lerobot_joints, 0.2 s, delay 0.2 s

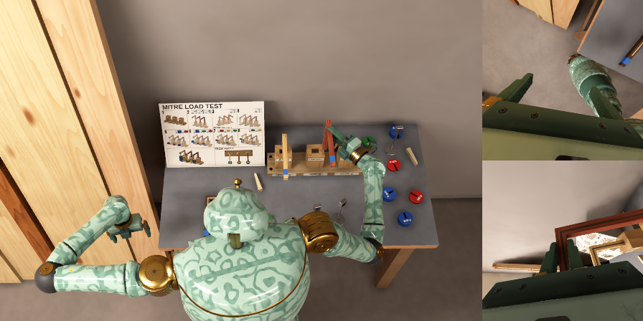R joints -9 35 34 103 125 -55 -140, 463 -455 323, 91 42 0, 0 -1 -100, 19. L joints 97 80 -109 131 113 -97 -104, 306 340 224, -7 0 -100, -9 -100 0, 110. Torso joints 419. Base. Camera -458 59 1961, 48 -9 -87, -26 -96 -5
{"right_j1.pos": -8.6, "right_j2.pos": 35.4, "right_j3.pos": 33.7, "right_j4.pos": 103.3, "right_j5.pos": 124.7, "right_j6.pos": -54.8, "right_j7.pos": -140.2, "right_grip.pos": 17, "left_j1.pos": 97.3, "left_j2.pos": 79.7, "left_j3.pos": -108.6, "left_j4.pos": 131.2, "left_j5.pos": 113.3, "left_j6.pos": -97.2, "left_j7.pos": -103.6, "left_grip.pos": 100, "t1.pos": 418.6, "forward.pos": 0.0, "left.pos": 0.0, "turn_left.pos": 0.0}

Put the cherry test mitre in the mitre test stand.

{"right_j1.pos": -8.7, "right_j2.pos": 33.7, "right_j3.pos": 29.6, "right_j4.pos": 106.5, "right_j5.pos": 119.4, "right_j6.pos": -49.5, "right_j7.pos": -139.8, "right_grip.pos": 0, "left_j1.pos": 97.4, "left_j2.pos": 79.7, "left_j3.pos": -108.6, "left_j4.pos": 131.2, "left_j5.pos": 113.4, "left_j6.pos": -97.3, "left_j7.pos": -103.6, "left_grip.pos": 100, "t1.pos": 418.2, "forward.pos": 0.0, "left.pos": -0.1, "turn_left.pos": 0.0}
